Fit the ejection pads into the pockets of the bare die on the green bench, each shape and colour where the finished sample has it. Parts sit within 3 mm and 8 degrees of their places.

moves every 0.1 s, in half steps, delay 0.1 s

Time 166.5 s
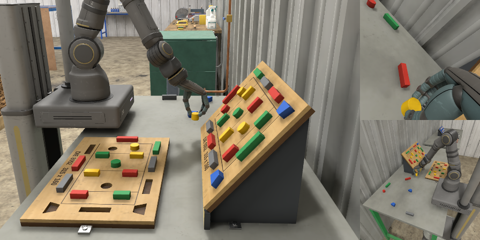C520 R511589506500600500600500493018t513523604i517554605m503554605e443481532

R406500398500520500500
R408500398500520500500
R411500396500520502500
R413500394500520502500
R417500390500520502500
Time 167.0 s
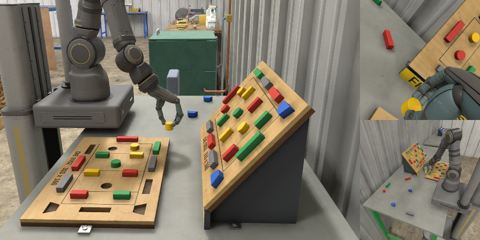C520 R491589485501600501598499479018t513523604i517554605m503554605e439480528

R419500386498520502500
R423500384498520502500
R427500382498520500500
R433500380500520500500
R437500377500518500500
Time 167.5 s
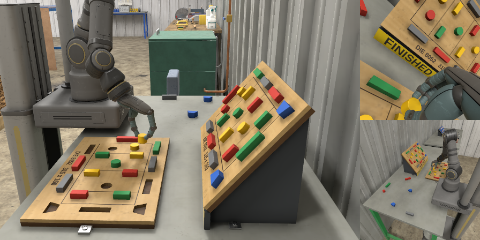C520 R473589461500600500594500465018t513523604i517554605m503554605e445484519

R441502375500518500500
R447506375498520500500
R453518379498520500500
R461530391498518502500
R474540421498514500500e517560438
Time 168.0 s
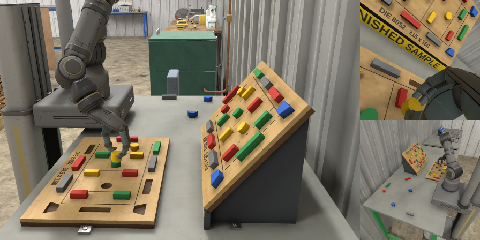C520 R460590433500600500587500451018t513523604i517554605m503554605e453497500

R487544452498510500500e513548458
R497532478498506500500e507528478
hold
hold
hold
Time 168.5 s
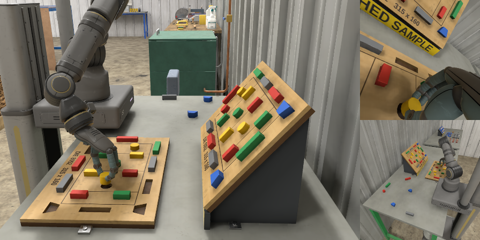C520 R457597424500600500584500446018t513523604i517554605m503554605e454503495

hold
hold
R500502500504500496500
R500506500506500494500
R500508500506500494500
R500508500
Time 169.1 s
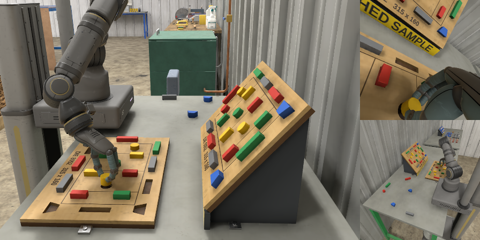C520 R457598424503600502584499446018t513523604i517554605m503554605e453504493

R502510500
R502512500
R500516500
R500518500
R500518500
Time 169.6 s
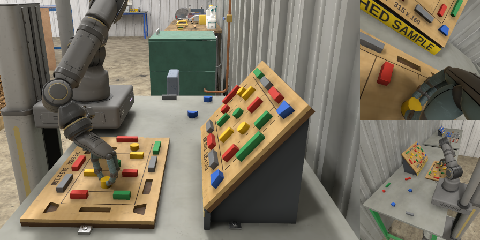C520 R457600424503600503584499446018t513523604i517554605m503554605e453505492

R502518500
hold
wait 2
R502504500t500507498i500495498m500498499
R502498500t500501500i500500501m500500501
R500496500t500499500i500501500m500501500
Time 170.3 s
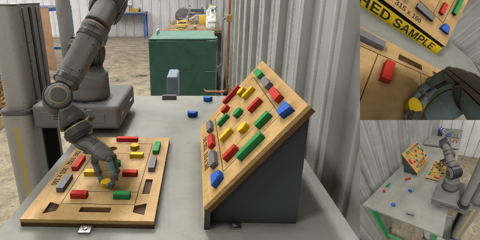C520 R457601424504600502584498446018t513522604i518553605m503553604e453506491

R500496500t500499500i500502500m500502500
R500494500t500499500i500502500m500502500
R502488500t500498500i500503500m500503500
R502474500t500493500i500508500m500507500
R508456502498500502500t500494500m500507500
